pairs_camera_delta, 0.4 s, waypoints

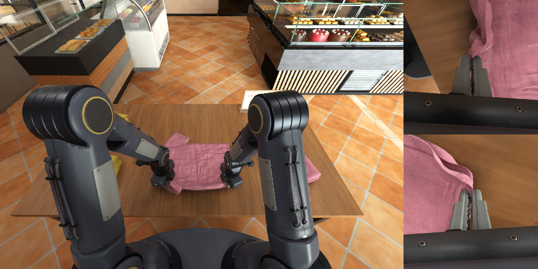R 127 238 785, 0 66 75, 41 69 -60, 3. L -154 216 724, 0 66 75, 31 -71 63, 2. Base. Head 0 49. Camera 1593, 0 -66 -75

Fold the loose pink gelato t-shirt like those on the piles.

R: position x=+1 y=-5 z=+0 rotation rx=-0.1 ry=+1.9 rz=+3.7 grip=-1 | L: position x=+0 y=-11 z=+0 rotation rx=+0.0 ry=-2.0 rz=-2.3 grip=-1 | base forward=+0 left=+0 turn_left=+0.0 | head pan=+0.1 tilt=+0.0
